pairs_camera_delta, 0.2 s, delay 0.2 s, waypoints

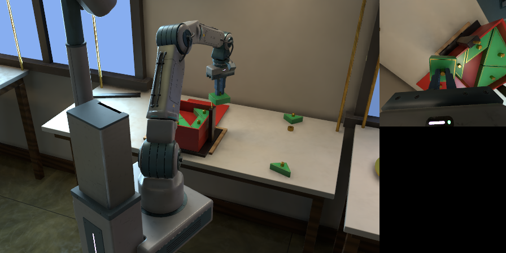R 125 -146 1733, 0 86 51, -86 26 -44, 13. Base. Camera 939, 0 -87 -50

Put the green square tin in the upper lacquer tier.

position x=-68 y=-6 z=-5 rotation rx=-0.3 ry=-1.3 rz=-1.0 grip=-13 | base forward=+0 left=+0 turn_left=+0.0
